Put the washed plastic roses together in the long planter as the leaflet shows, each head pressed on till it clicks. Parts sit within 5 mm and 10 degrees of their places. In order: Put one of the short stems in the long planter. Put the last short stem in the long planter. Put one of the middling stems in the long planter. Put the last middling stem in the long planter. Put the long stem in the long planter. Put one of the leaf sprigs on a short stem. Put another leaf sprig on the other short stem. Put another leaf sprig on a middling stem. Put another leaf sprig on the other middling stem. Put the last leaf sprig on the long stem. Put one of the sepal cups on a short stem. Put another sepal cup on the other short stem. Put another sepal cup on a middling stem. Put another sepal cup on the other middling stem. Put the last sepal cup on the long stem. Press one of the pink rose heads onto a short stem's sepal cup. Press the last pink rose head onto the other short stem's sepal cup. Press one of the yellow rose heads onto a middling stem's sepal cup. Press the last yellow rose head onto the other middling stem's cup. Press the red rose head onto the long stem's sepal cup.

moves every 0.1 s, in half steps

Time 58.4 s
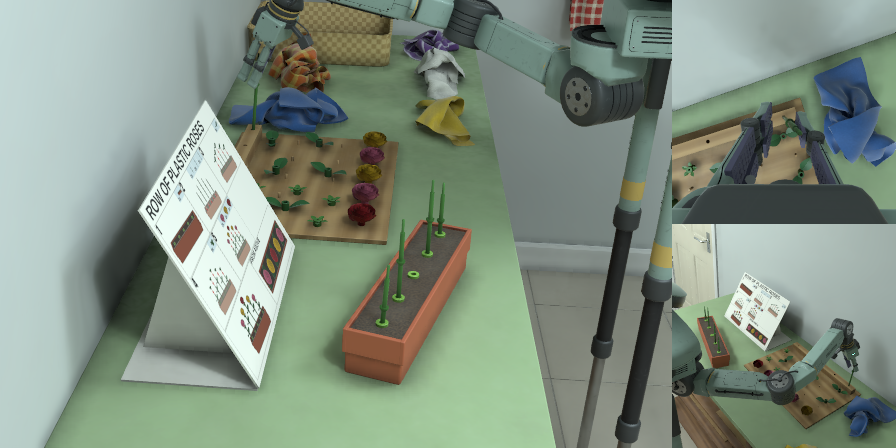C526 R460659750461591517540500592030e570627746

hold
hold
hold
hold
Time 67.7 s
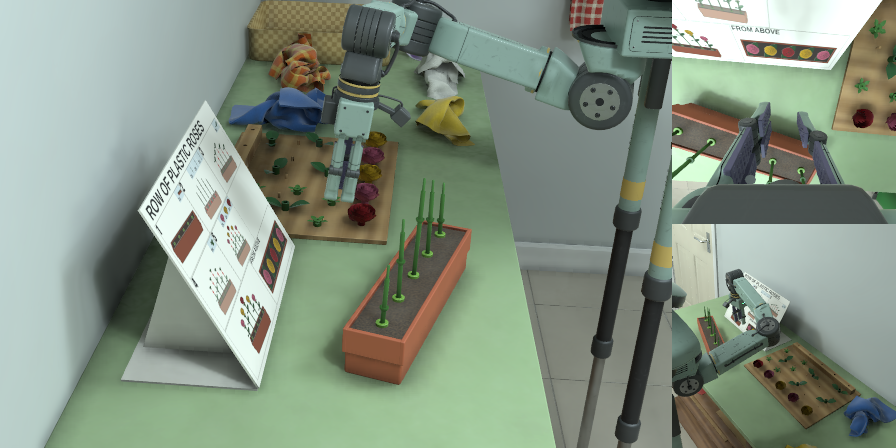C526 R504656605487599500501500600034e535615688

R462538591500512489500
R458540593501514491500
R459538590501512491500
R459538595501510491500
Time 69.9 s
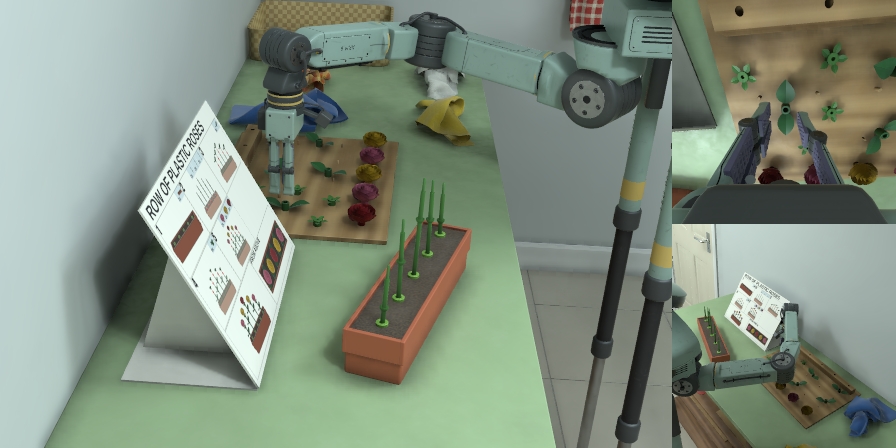C526 R480683665500600500517500598034e548632724

R500542500
R500534500
R502522499
R500512500
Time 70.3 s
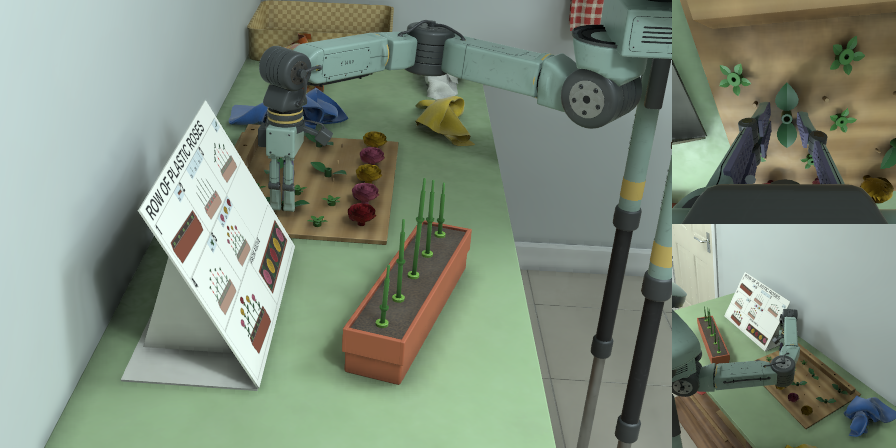C526 R480690665500600500518500598034e548636724

hold
hold
R500498500500500500481
hold
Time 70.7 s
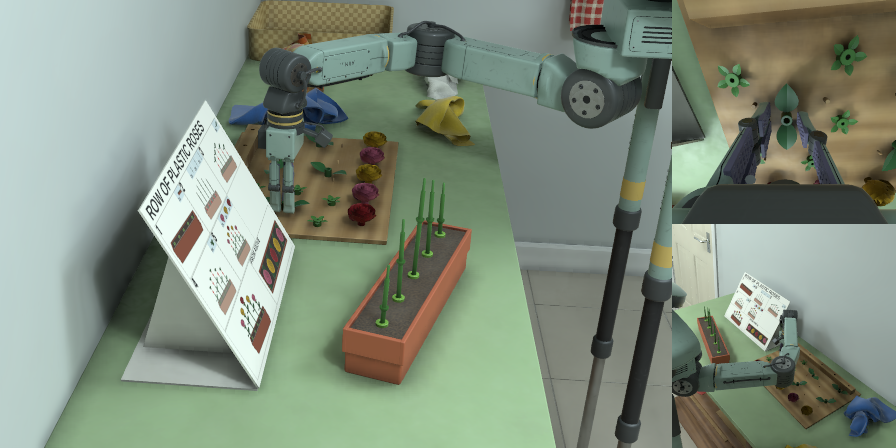C526 R480691665500600500518500598032e548636725

hold
hold
hold
hold
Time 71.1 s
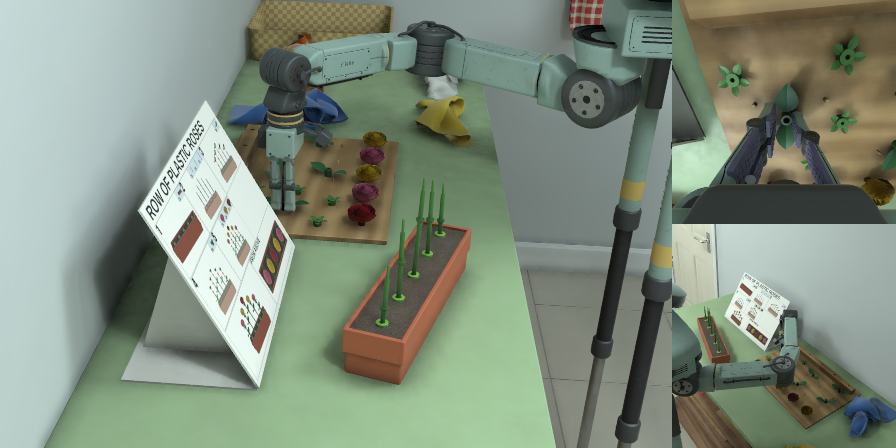C526 R480691665500600500518500598020e548636725

hold
hold
R503474497e499494498
R510448492500504500500
R529438475500512500500
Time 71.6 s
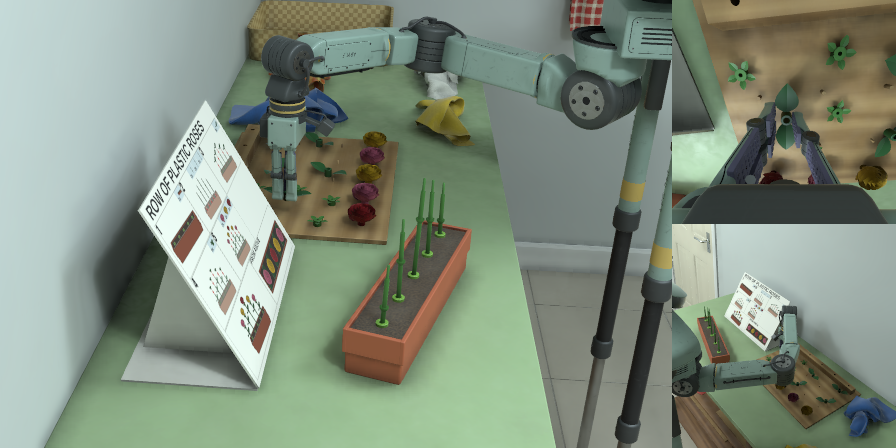C526 R482684664500600500520500598020e548634724

R549440456500520500500
R565446441500526500500
R573454436499528498500
R578458431499530498500e497460486
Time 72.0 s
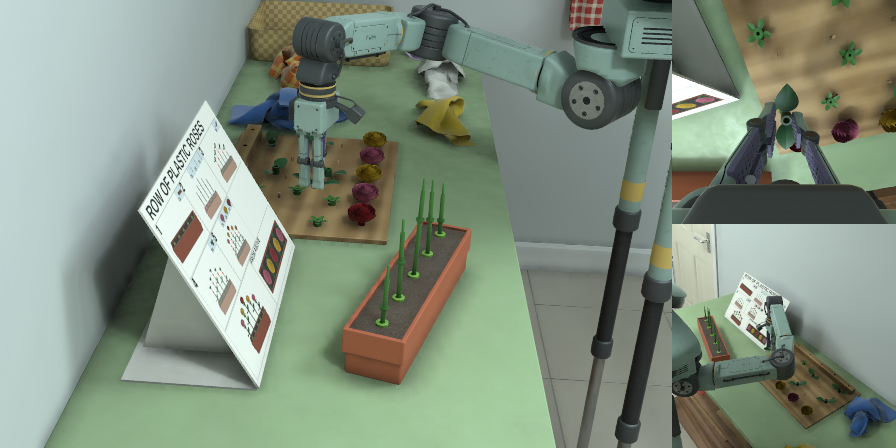C526 R496672651499600500539500592020e548627724

R576458432499532498500e499440483
R576458432499532498500e498444479
R576458432499530498500e492458471
R578458431499530498500e493458466
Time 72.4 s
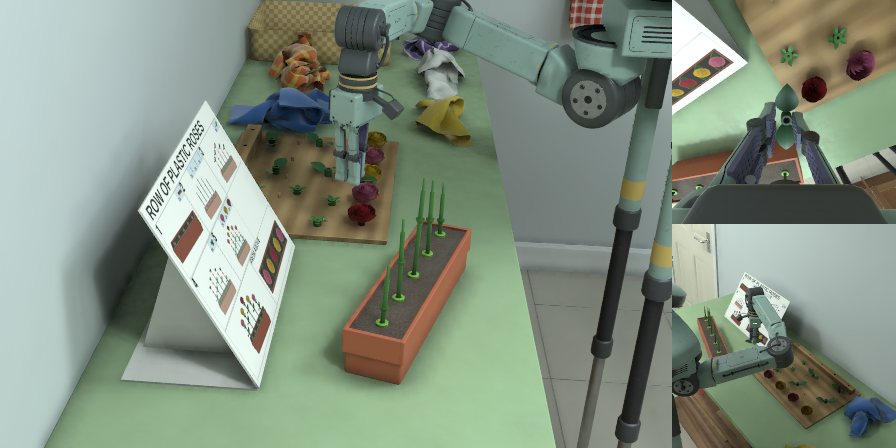C526 R513663636499600501559500581020e547616719

R576458432499532498500
R577458430499532498500
R572460434499530498500e484478455
R566462440499528498500e486478456
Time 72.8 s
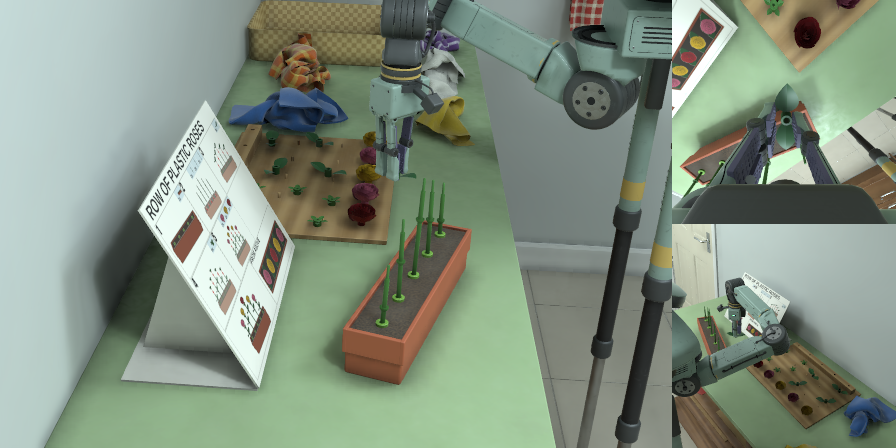C526 R529654621499600501576500565020e545608710

R556470451499522498500
R541476464497516499500
R523486478498510501500
R511494489
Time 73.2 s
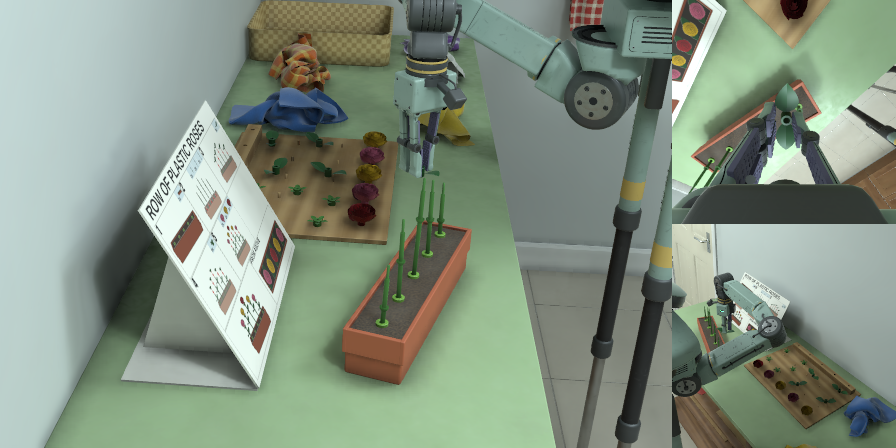C526 R536650614499600500583501556020e545602704

hold
R500500500499500498500
hold
hold
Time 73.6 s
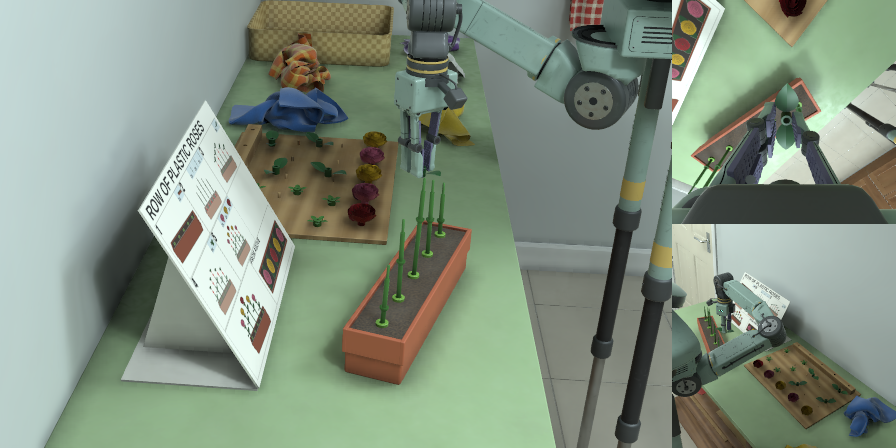C526 R537650614500600500583500556020e544602703

hold
hold
R513502499
R527502498
R533504497
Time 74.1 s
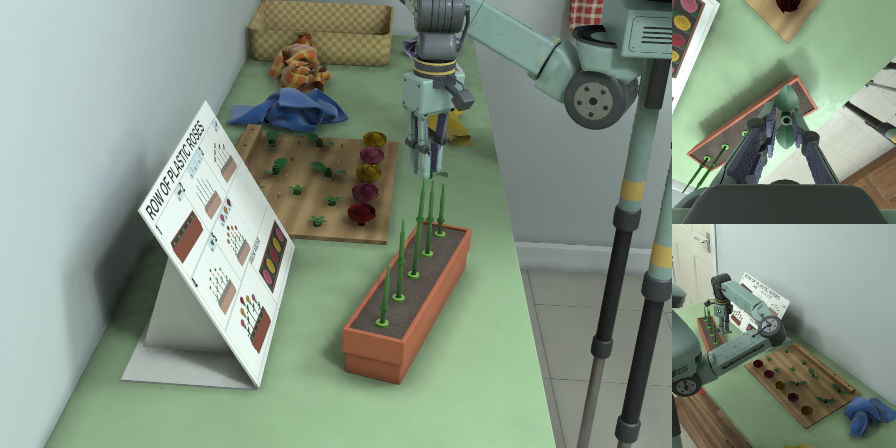C526 R540650614500600500583500556020e545602703

R533504497
R527502498
R521502498
R513508499
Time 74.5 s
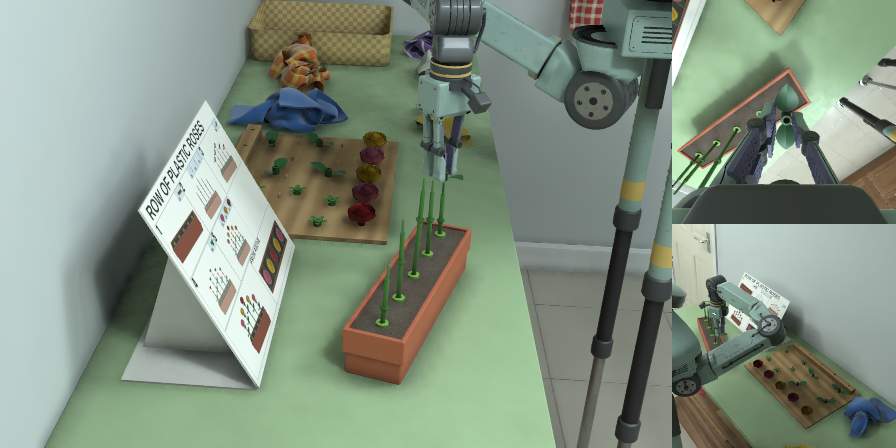C526 R546651613500600500583500556020e545601703

R503514501
R500518500
R500520500
R500520500
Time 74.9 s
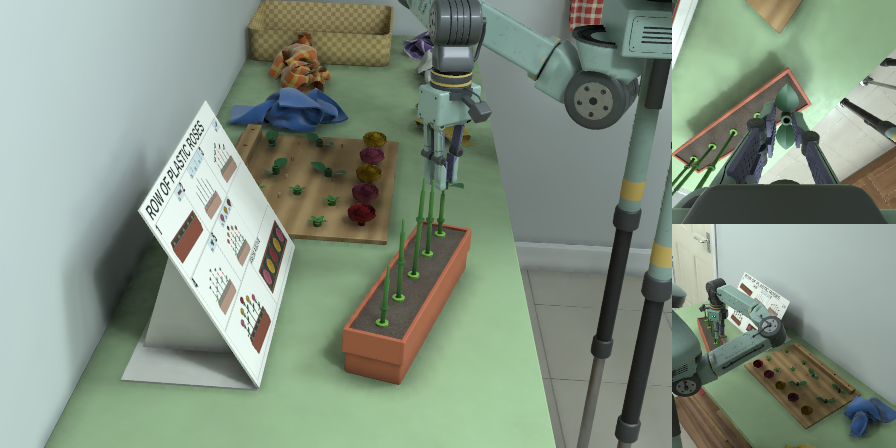C526 R546655613500600500583500556020e544602703

R498520501
R500518500
R500512500
R500508500
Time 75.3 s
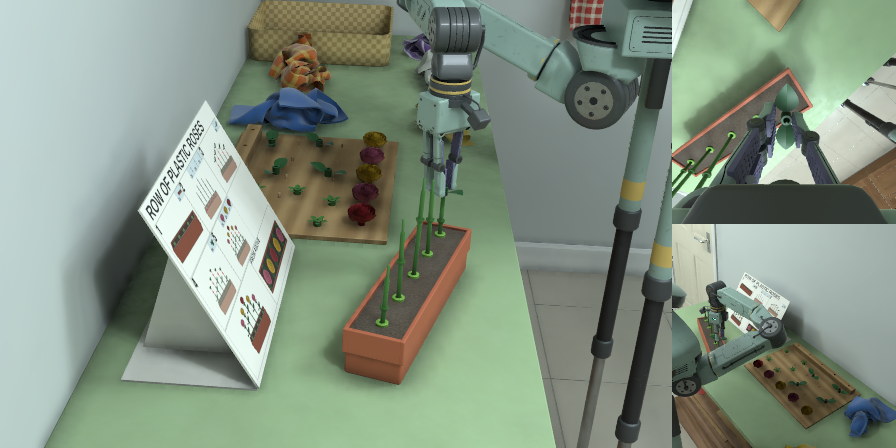C526 R546657613500600499583500556020e544604704

hold
hold
R498500501
R500494500
hold
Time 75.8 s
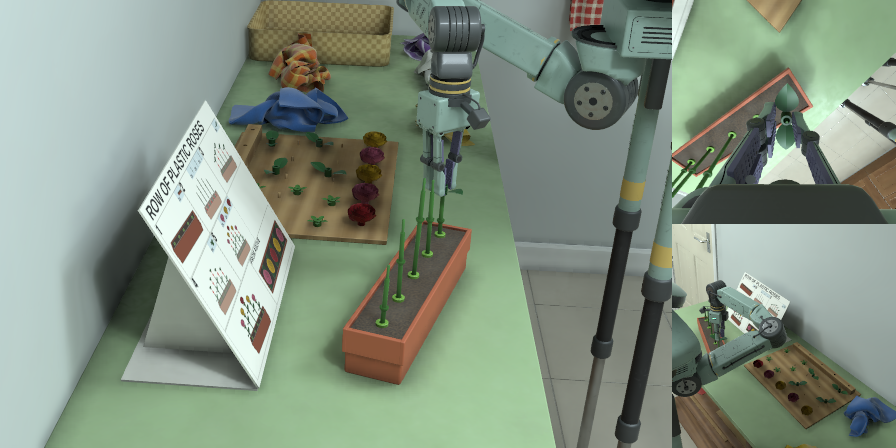C526 R546657613500600500583500556020e544604704

hold
hold
R499502498
R499504498
R500506500
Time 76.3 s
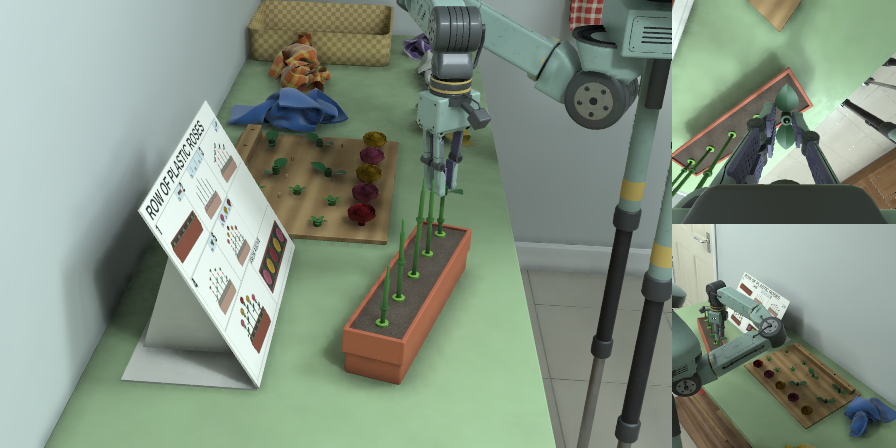C526 R546657613500600500583500556020e544603703

R500506500
R500506500
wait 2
R500500500
R500494500
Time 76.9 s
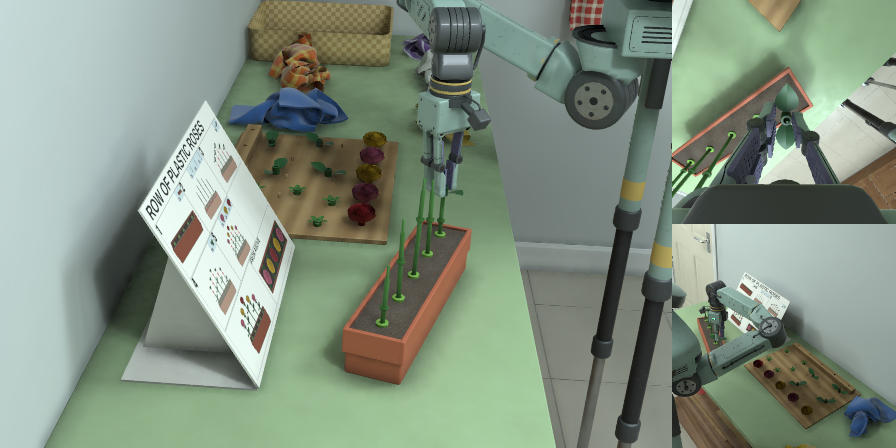C526 R546657613500600500583500556020e544604703

hold
hold
R501502502
hold
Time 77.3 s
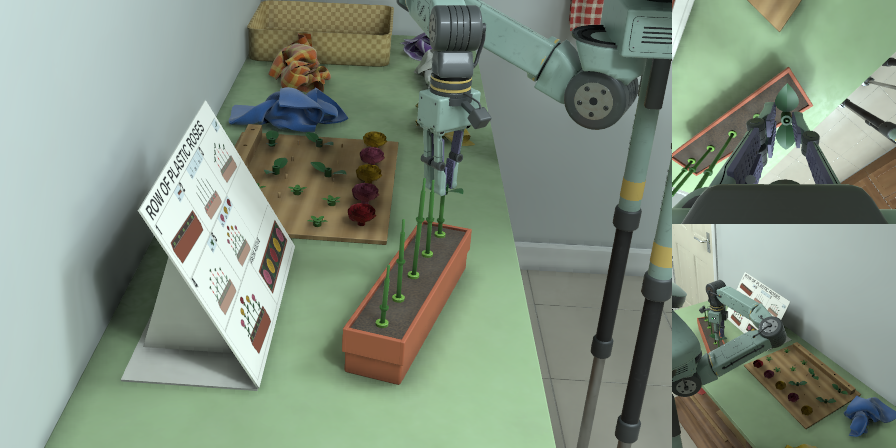C526 R546657613500600500583500556020e544603703

R500504500
R500506500
R500506500
R500506500
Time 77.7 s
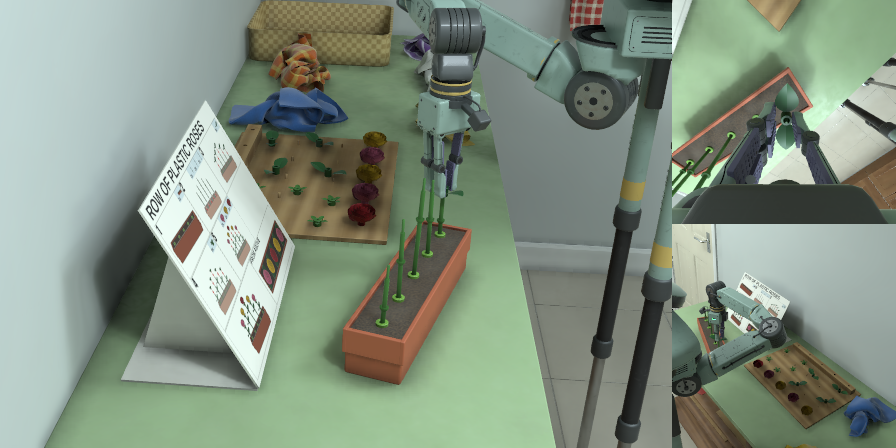C526 R546658613500600500583500556020e544604704

hold
hold
hold
R500514500
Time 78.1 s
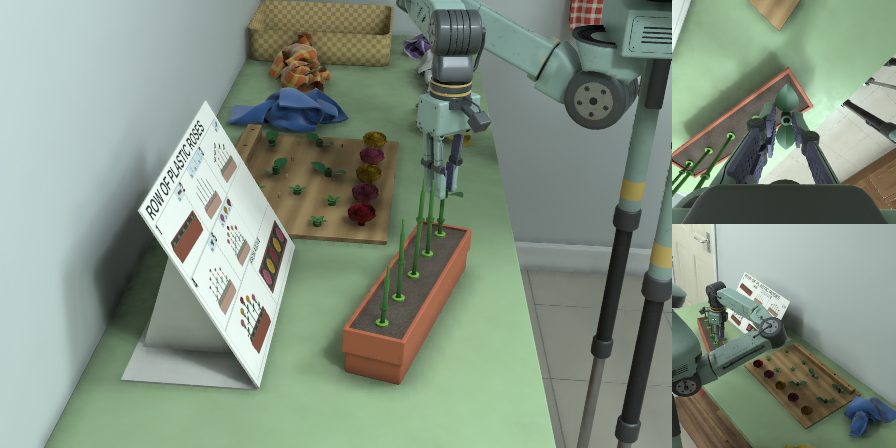C526 R546658613500600500583500556020e544604704

R500528500
R500536500
R500534500
R500530500
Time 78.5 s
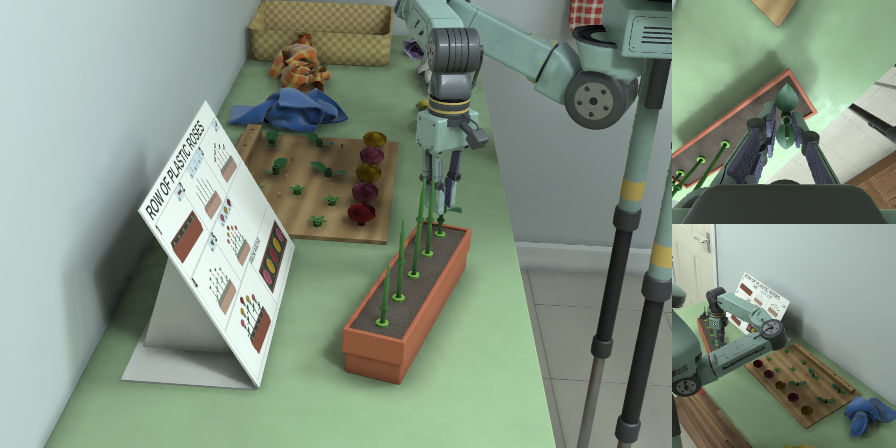C526 R546666613500600500583500556020e543607704

R500522500
R500512500
R500506500500500500512
hold
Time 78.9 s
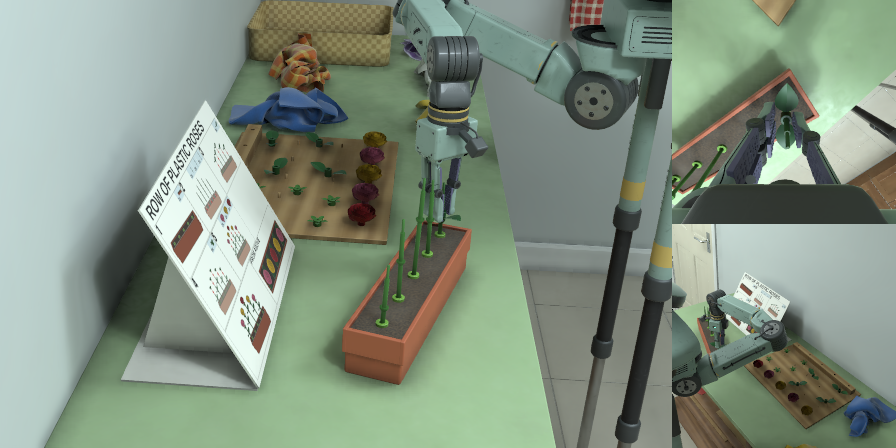C526 R546668613500600500583500556024e542608704

hold
hold
hold
hold
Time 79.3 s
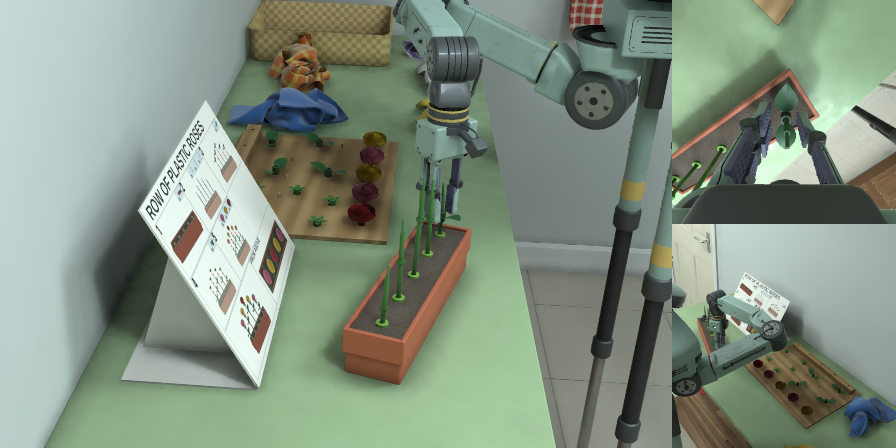C526 R546668613500600500583500556032e542608704

hold
hold
R500474500
R500448500
R500434500
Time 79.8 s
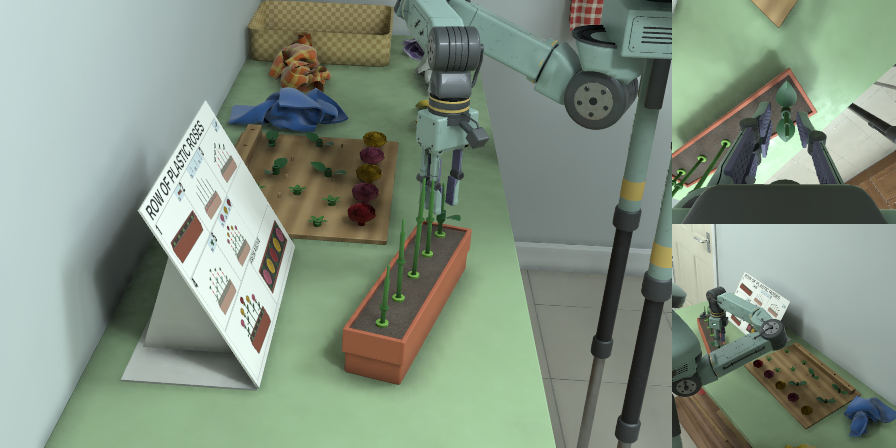C526 R546663613500600500583500556032e543606704

R498430505
R486448525500498500500
R473474550500494500500
R462502572502492499500
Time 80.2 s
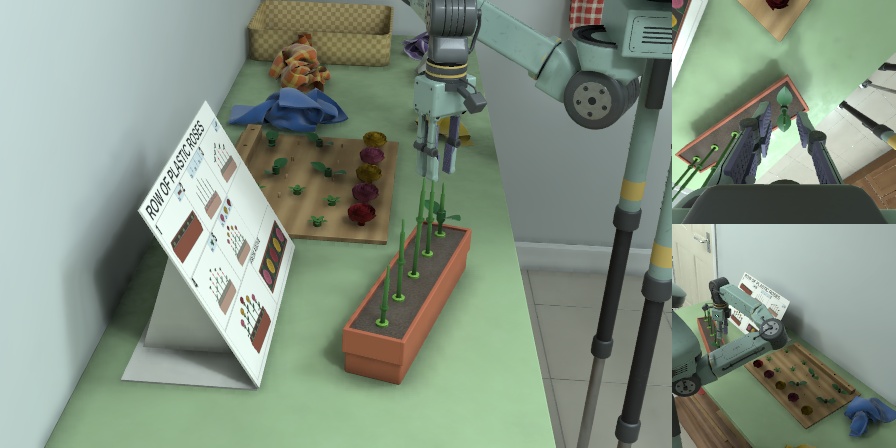C526 R543652619500600499582501558032e546603709

R455522585502492499500
R456530587500492500500
R457530589500492500500
R455530590502490499500
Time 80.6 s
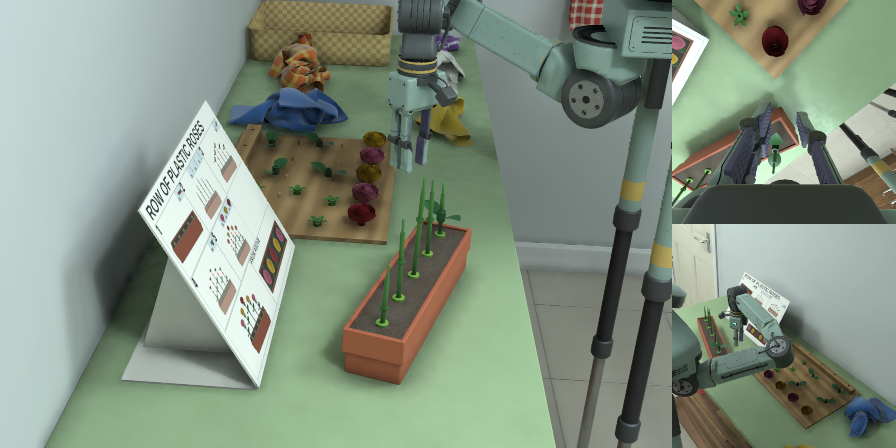C526 R534657638500600499578500563032e553612725

R454528588503490501500e539530559
R452530589501492502500e553502556
R454530588501492502500e554500552
R457528589501492502500
